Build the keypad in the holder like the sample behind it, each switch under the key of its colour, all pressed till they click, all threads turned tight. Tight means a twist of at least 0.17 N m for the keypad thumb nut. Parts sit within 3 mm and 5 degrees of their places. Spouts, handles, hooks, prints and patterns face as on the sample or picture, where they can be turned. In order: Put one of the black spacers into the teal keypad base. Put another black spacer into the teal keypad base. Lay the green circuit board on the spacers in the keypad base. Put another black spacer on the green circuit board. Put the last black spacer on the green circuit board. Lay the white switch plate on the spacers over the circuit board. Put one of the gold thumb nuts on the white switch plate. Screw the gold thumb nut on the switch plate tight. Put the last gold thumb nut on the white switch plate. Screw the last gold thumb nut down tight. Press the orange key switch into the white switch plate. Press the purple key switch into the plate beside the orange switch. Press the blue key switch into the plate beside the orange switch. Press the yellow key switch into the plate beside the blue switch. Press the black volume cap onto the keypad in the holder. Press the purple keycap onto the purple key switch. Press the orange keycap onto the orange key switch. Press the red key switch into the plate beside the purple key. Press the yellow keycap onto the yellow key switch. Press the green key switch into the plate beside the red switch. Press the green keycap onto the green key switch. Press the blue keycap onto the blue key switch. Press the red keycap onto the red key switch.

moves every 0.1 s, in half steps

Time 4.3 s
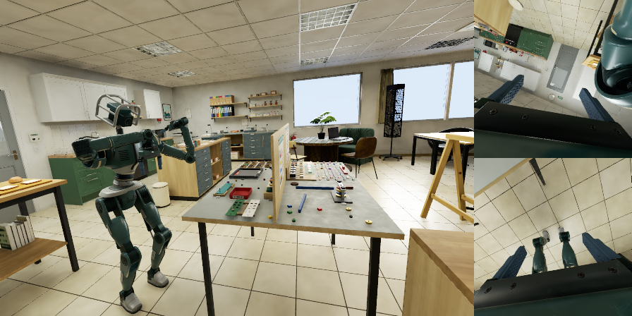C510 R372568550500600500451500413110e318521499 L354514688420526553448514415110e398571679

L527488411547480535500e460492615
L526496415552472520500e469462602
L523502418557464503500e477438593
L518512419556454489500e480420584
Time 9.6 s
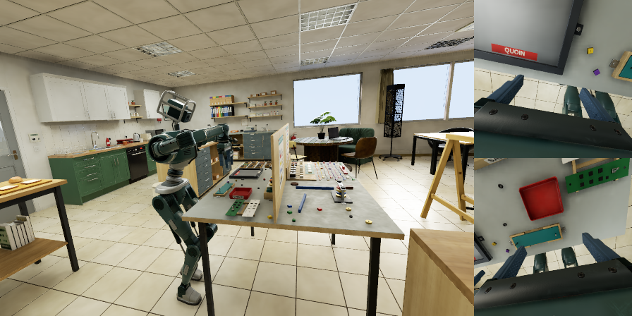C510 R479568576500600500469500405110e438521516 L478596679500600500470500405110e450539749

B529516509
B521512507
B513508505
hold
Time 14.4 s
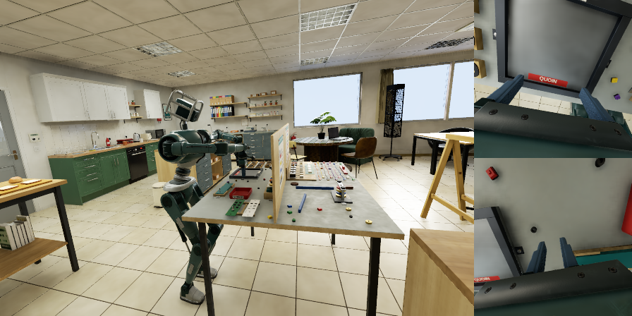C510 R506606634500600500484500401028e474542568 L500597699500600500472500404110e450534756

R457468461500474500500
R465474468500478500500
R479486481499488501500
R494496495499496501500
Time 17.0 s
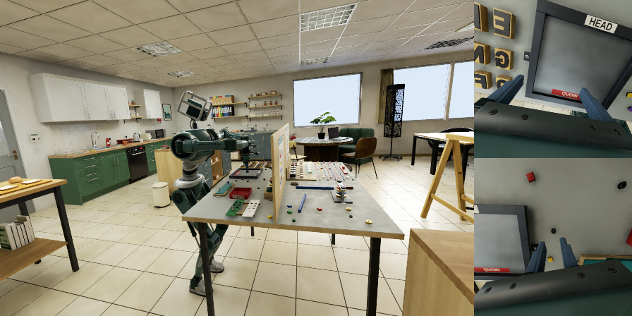C510 R514603645500600500498500400028e488539575 L513597716500600500473500404110e464534772

R500552500
R500550497
R500532500
hold
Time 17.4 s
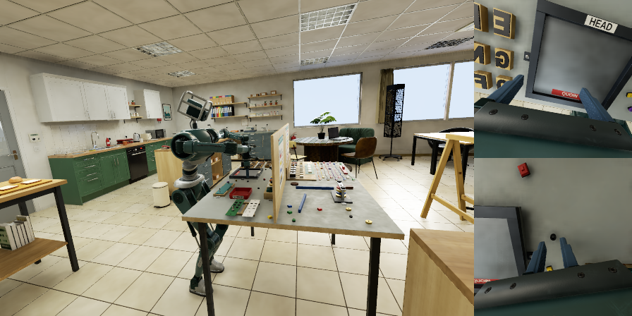C510 R514613645500600500498500400028e488544576 L514597716500600500473500404110e464534772

R500500500
hold
hold
hold
R500518500
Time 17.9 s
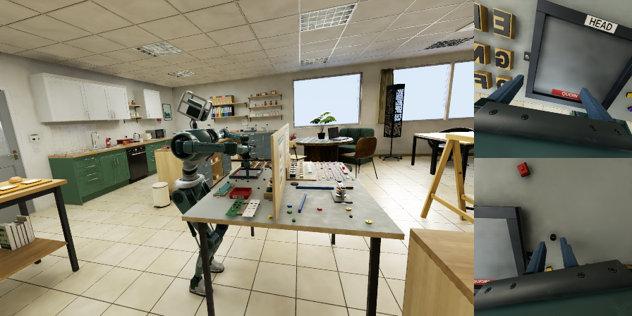C510 R514613645500600500498500400028e488544576 L514597716500600500473500404110e464534772

R500536500
R500544500
R501538499
R499524499
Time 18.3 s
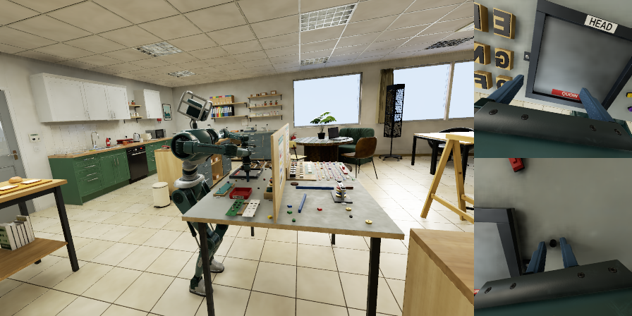C510 R514621645500600500498500400028e488548577 L514597716500600500473500404110e464534772

hold
hold
hold
R500498500500500500472
hold
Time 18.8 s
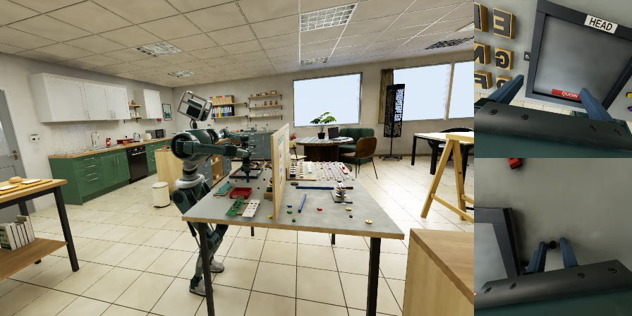C510 R514622645500600500498500400024e487548577 L514597716500600500473500404110e464534772

hold
hold
hold
hold
R500488500500504500500
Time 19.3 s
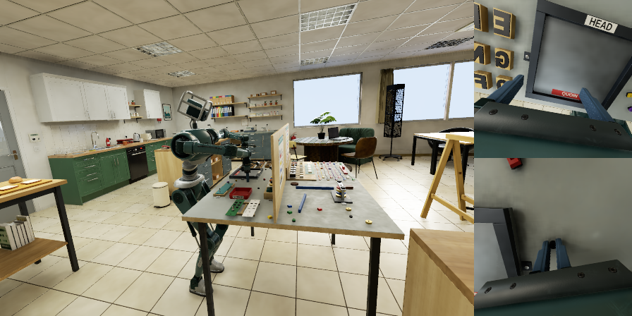C510 R514622645500600500498500400013e487548577 L514597716500600500473500404110e464534772

R500466500500510500500
R494448497500520500500
R484444491500528500500
R472450483500534500500
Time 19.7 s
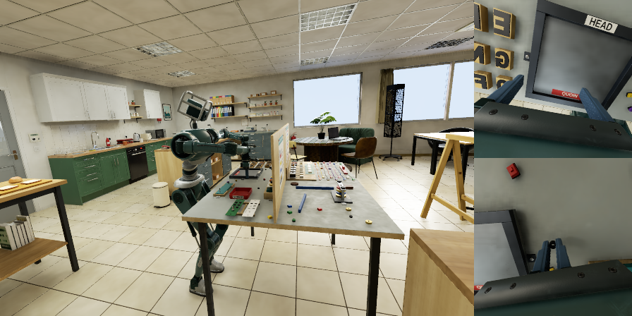C510 R513613644500600500485500401013e488544575 L514597716500600500473500404110e464534772

R461458478500538500500
R452474472500538500500
R449486470500536500500
R446494467499536501500
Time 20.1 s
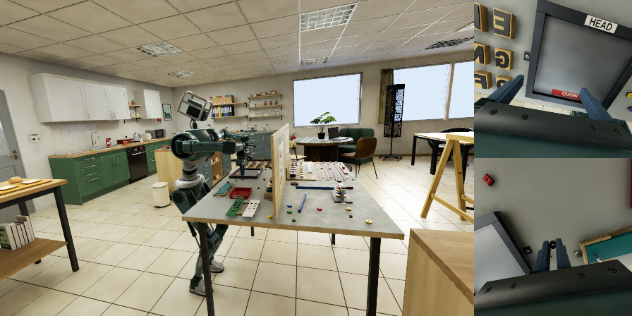C510 R503606639501600500459501409013e486540566 L514597716500600500473500404110e464534772

R445496468500536503500
R445498468501538501500
R445498468500538500500
R446498467499538501500
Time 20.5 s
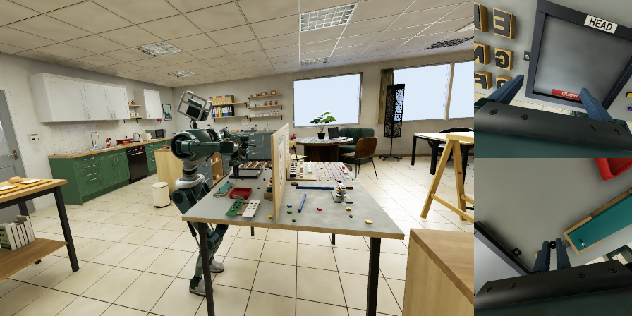C510 R492605632500600501436501423013e483540558 L514597716500600500473500404110e464534772

R446498467499538501500
R446498467500536500500
R446498470500534500500
R461498478500526500500
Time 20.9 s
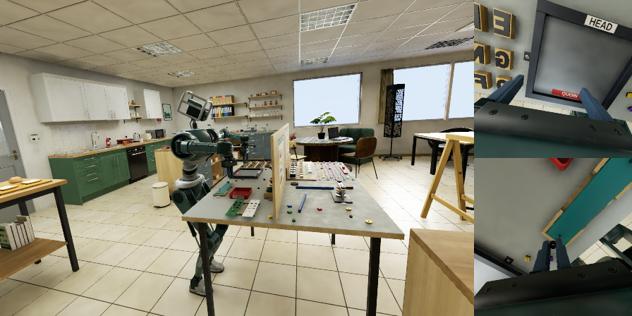C510 R480605626500600500419500442013e480540551 L514597716500600500473500404110e464534772

R481500491499514501500
hold
R500500500
hold
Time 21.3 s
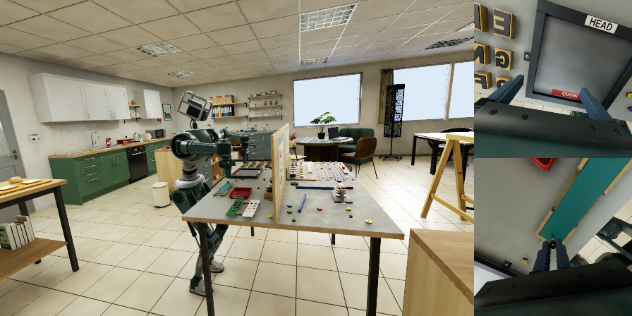C510 R478605624500600500415500447013e479540550 L514597716500600500473500404110e464534772

hold
hold
R501504501
R501508501
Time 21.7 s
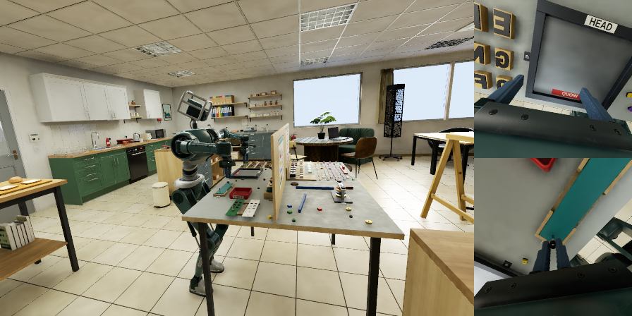C510 R478605624500600500415500447013e479540550 L514597716500600500473500404110e464534772

R499512501
R499512501
R500512503
R500510503
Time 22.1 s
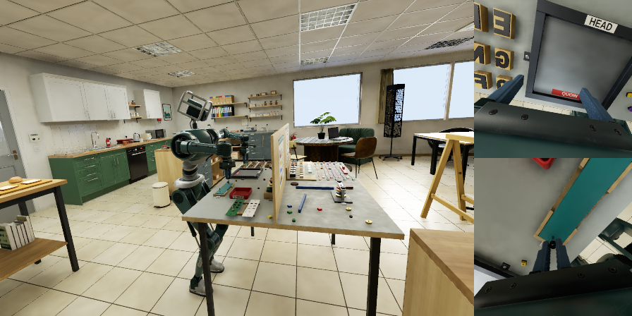C510 R478608625500600500415500447013e480542550 L514597716500600500473500404110e464534772

R499510501
R500512500
R500512500
R500512500
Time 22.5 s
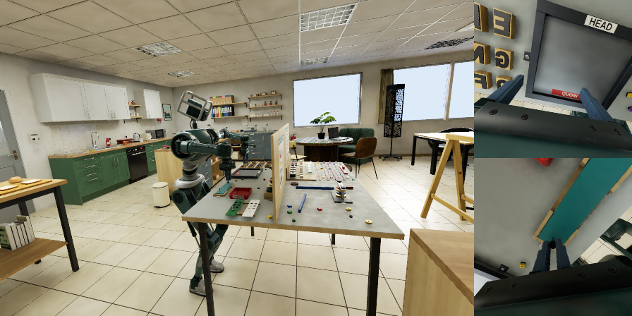C510 R478610625500600500415500447013e480543551 L514597716500600500473500404110e464534772

R500512500
R501512499
R501512499
R500512500
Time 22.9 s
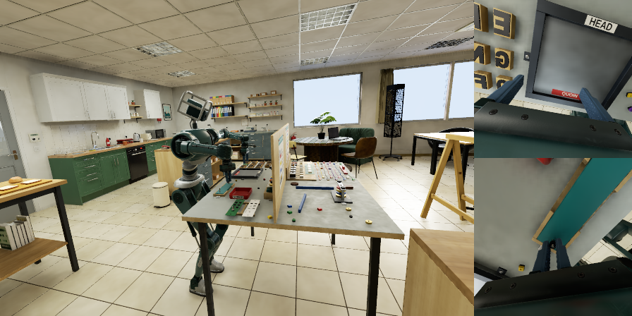C510 R478613625500600500415500447013e479544551 L514597716500600500473500404110e464534772

R500512500
R500512500
R500512500
R500512500
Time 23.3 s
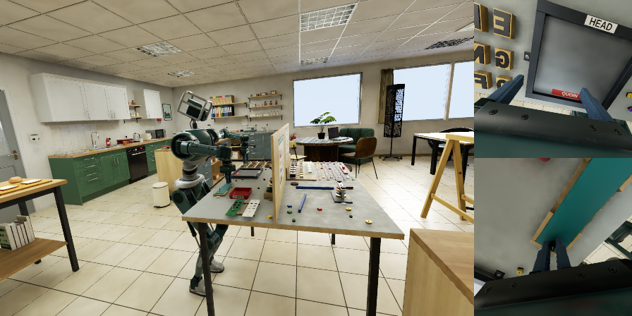C510 R478615625500600500415500447013e479546551 L514597716500600500473500404110e464534772

R501510501
R500510500
hold
hold
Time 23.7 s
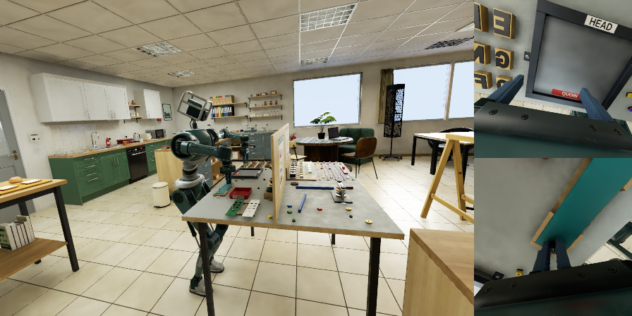C510 R478616625500600500415500447013e479547551 L514597716500600500473500404110e464534772

R500504500500500500514 L500500500500500500460
L500500500500500500460
L500500500500500500460
L500500500500500500460
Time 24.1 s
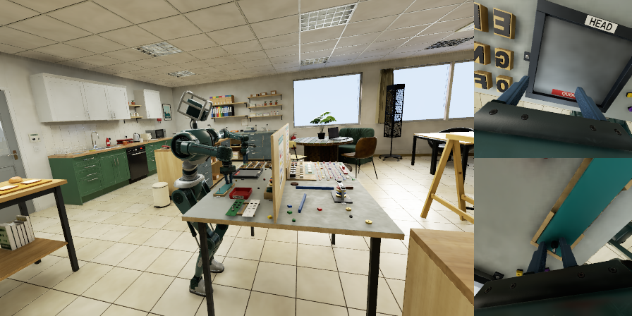C510 R478617625500600500415500447026e479547551 L514597716500600500473500404086e464534772

L500500500500500500460
L500500500500500500460
L500500500500500500460
L500500500500500500464
